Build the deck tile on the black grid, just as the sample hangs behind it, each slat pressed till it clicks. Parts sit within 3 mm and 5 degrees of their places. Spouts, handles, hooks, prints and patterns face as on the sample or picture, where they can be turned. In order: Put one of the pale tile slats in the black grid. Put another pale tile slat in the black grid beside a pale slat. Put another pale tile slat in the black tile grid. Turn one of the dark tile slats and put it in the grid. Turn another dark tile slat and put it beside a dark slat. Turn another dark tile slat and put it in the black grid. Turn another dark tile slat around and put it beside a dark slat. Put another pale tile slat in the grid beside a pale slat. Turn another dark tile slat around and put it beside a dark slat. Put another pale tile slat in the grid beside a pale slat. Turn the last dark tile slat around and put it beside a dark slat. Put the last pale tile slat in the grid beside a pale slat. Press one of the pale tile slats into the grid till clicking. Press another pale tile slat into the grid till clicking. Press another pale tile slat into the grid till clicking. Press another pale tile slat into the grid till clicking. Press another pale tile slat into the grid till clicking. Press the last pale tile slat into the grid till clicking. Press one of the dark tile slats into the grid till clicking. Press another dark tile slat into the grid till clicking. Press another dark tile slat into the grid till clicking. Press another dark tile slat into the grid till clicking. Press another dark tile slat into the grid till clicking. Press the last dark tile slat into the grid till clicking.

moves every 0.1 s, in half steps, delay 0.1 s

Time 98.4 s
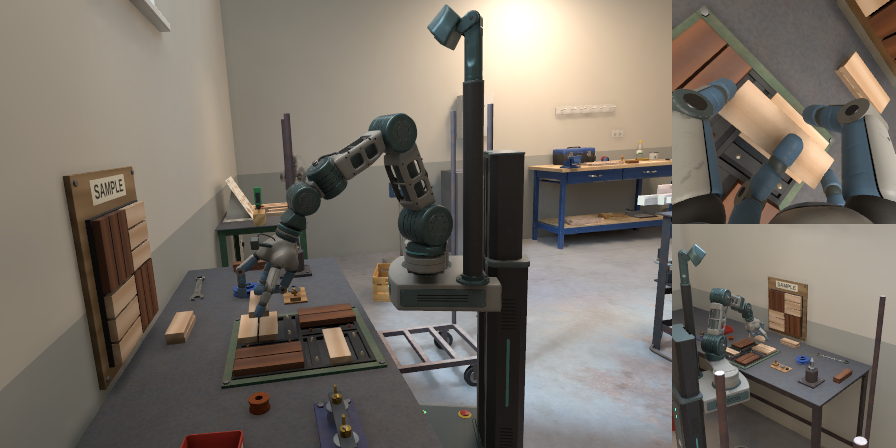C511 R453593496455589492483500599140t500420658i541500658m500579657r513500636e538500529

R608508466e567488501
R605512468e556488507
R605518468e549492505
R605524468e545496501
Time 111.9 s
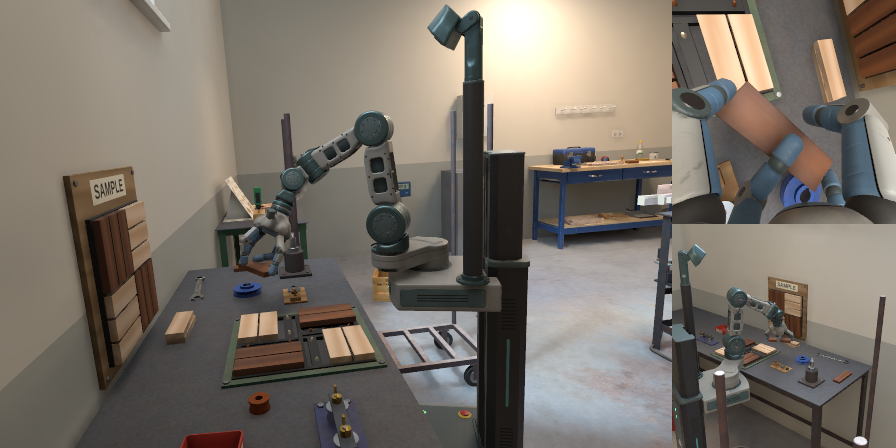C511 R441585541461584463431500573140t500420657i541500658m500579657r513500636e527496557

R516506433498460501500
R516508433498460501500
R516510433500460500500
R515512432500460500500
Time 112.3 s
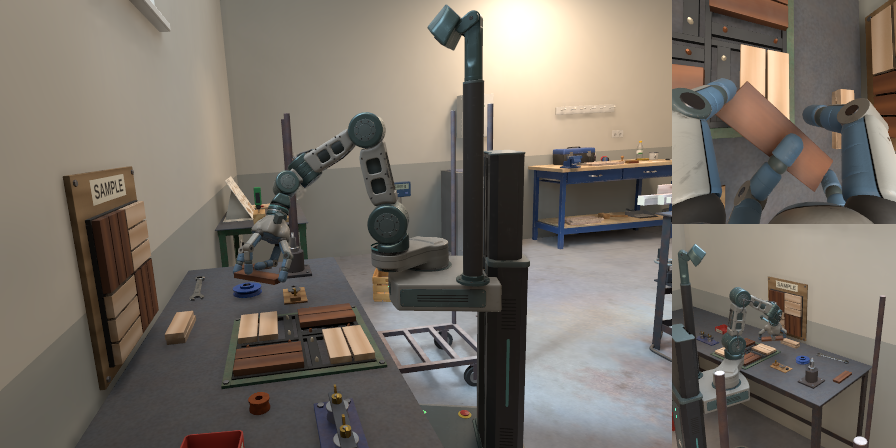C511 R445587527473584453413500549140t500420657i541500658m500579657r513500636e522497558

R516514433499460498500
R516516433499460498500
R515518434500460500500e457518481
R515520434498460501500e456520477
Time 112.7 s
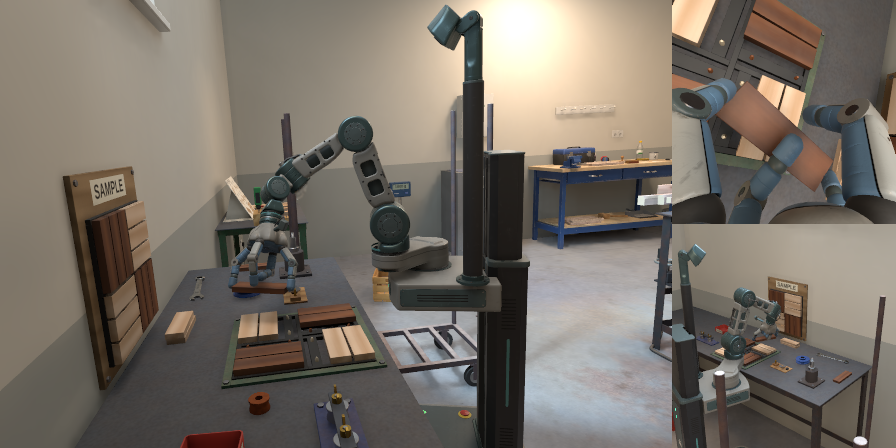C511 R448590512489584447402500521140t500420657i541500658m500579657r513500636e514499556

R517526430498460501500
R517534428500462500500
R520546419500468500500
R521554416498476501500
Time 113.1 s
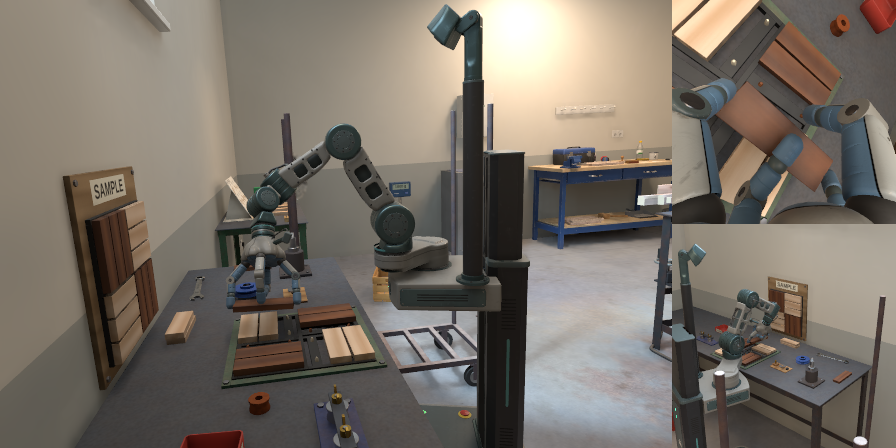C511 R452597497504584446400500492140t500420657i541500658m500579657r513500636e505504551

R516550433498488501500
R512536456
R506518479
R502506496500500500500
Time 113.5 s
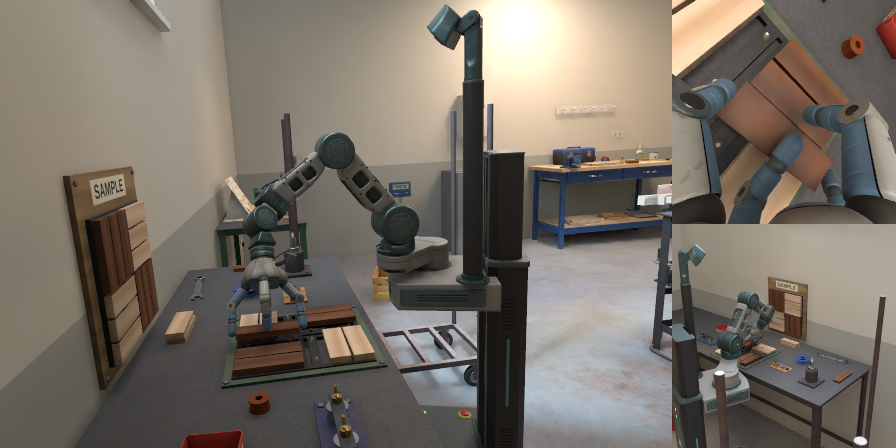C511 R455606484509584446401500484140t500420657i541500658m500579657r513500636e499509543

hold
hold
R499508498
R499518498499500498500
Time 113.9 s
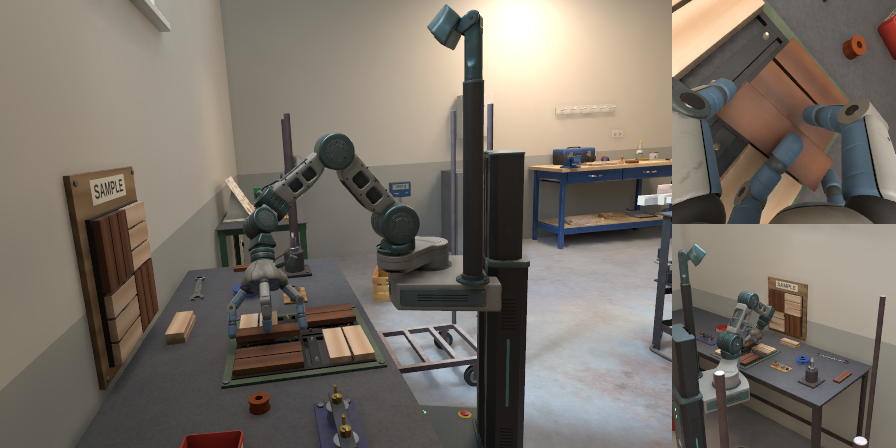C511 R455607484509584447401500484140t500420657i541500658m500579657r513500636e499509542

R499522498
R500518500499500498500
R500516500
R500514500
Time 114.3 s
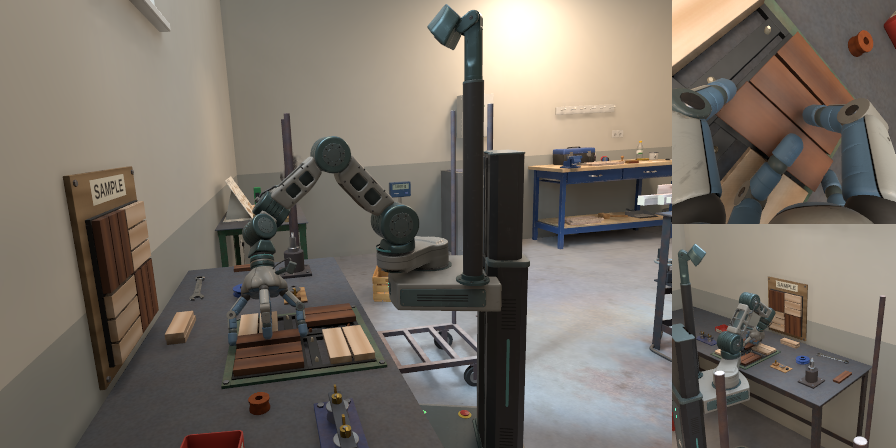C511 R455611483510583446401501484140t500420657i541500658m500579657r513500636e496511542

R500508500
hold
hold
Rt500490500m500506501
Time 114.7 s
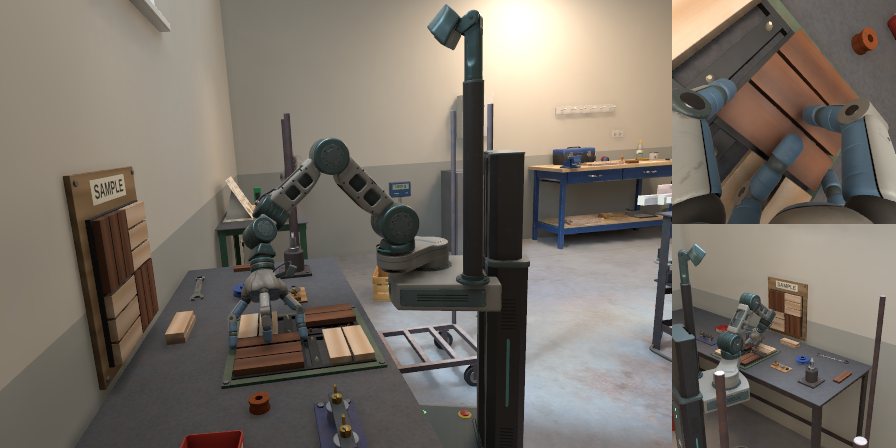C511 R455612483510583446401501484140t500421657i541500658m500579657r513500636e495512542

Rt500488500m500504501
Rt500488499m500504501
Rt500496500m500505500
Rt500499499m500503500
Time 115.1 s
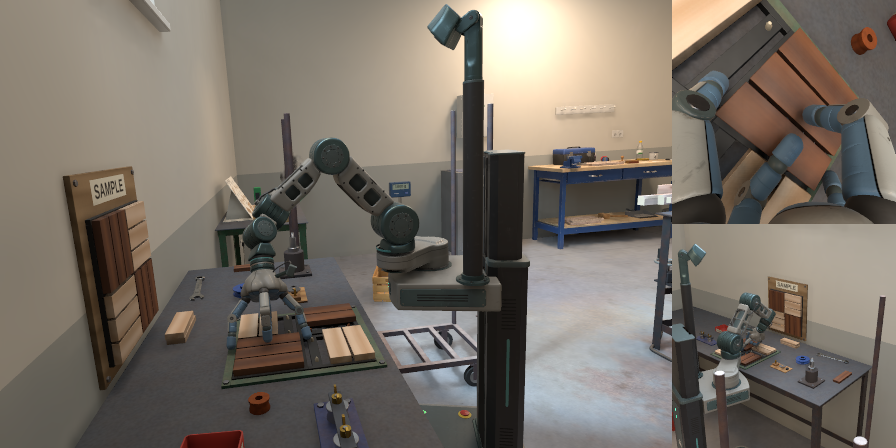C511 R455612483510583446401501484155t500410658i541500658m500584658r513500636e495512542

Rt500502498
Rt500503497
Rt500503498
R498500501t500501501
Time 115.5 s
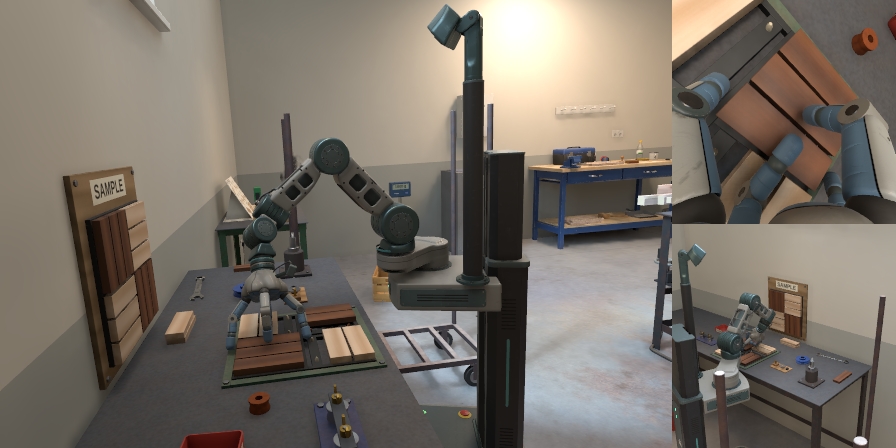C511 R455612483510583446401501484155t500413656i541500658m500587658r513500636e495512541

Rt500499502
hold
hold
R497484503
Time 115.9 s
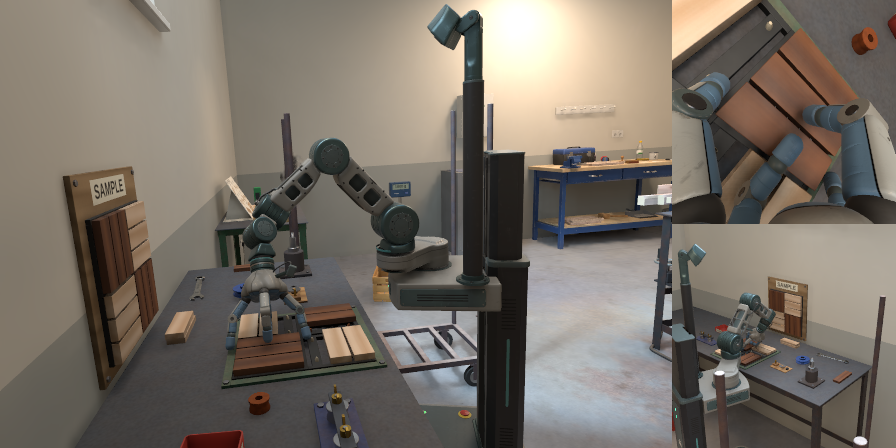C511 R455612483510583446401501484155t500413657i541500658m500587658r513500636e495512542

R490466506500502500500
R475452514500508500500
R460452521500516500500
R457460524500526500500
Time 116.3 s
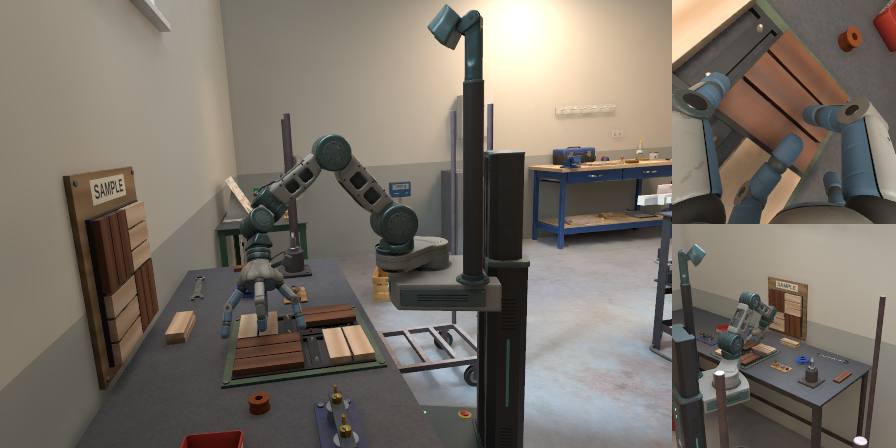C511 R451605485508584446401501488155t500413658i541500658m500587658r513500636e497510543

R460470521500534500500
R462480520500538500500
R460486521500538500500
R459488522500538500500
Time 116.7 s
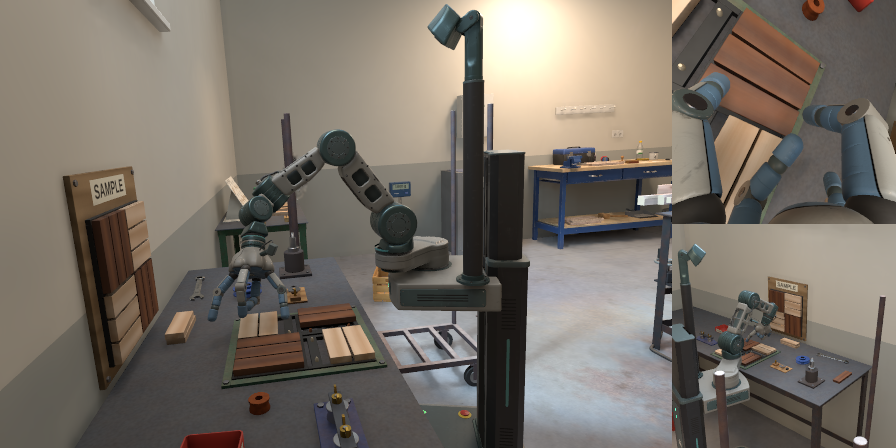C511 R442599490494584445401501513155t500413658i541500658m500587658r513500636e500507546

R461490523500536500500
R460492521501536502500
R460496521501538502500
R460496521501538502500
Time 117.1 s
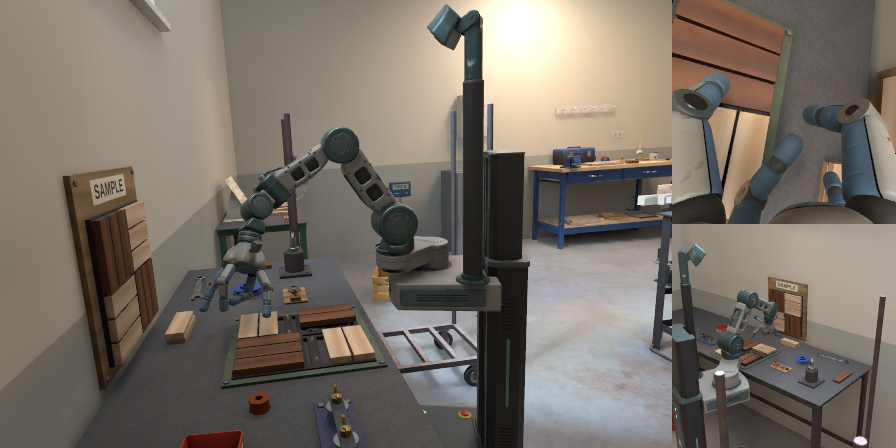C511 R433597495480584449408501539155t500413658i541500658m500587658r513500636e503506547

R459496522500538500500
R457498521500536500500
R459500520501536502500
R460502518501538502500
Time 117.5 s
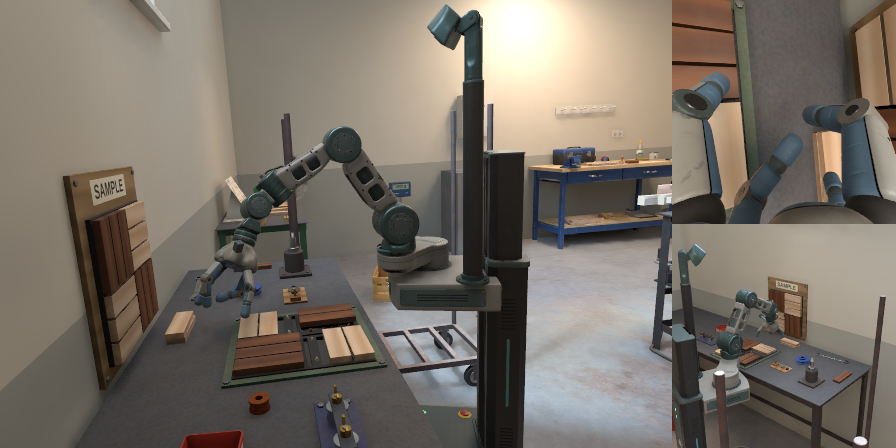C511 R424597500467584457422502562155t500413658i541500658m500587658r513500636e504505545

R459500520501538502500e504510480
R457502521501538502500
R460504521501538502500
R459504520501536502500
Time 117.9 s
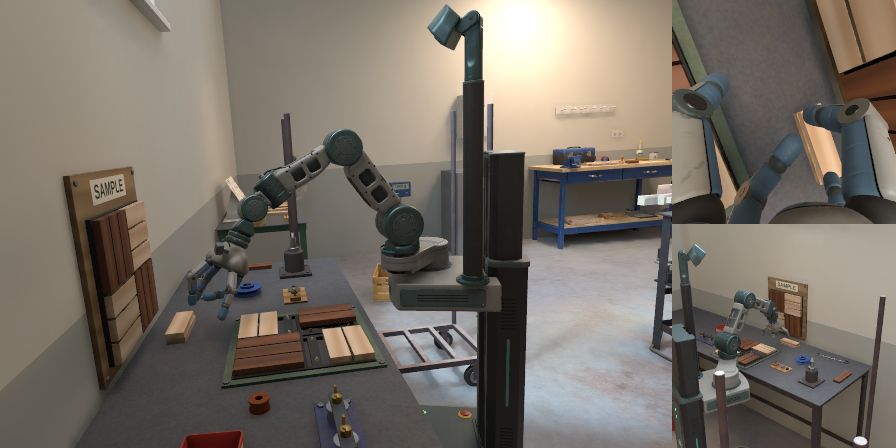C511 R415598504456584468442501582155t500413658i541500658m500587658r513500636e504507542

R459506520500536500500
R459508520500538500500
R457510521501538502500
R453514522501534502500
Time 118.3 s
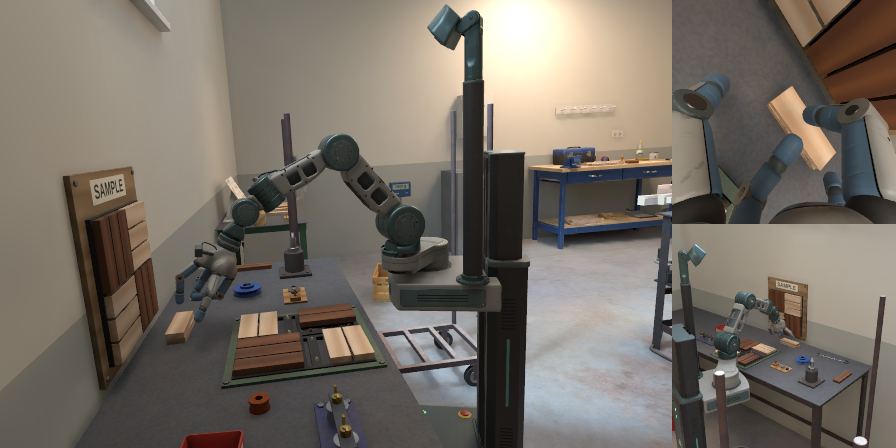C511 R406599509449584481467501594155t500413658i541500658m500587658r513500636e501510539

R447518524501528502500
R451518526500518500500
R460516521
R481508511
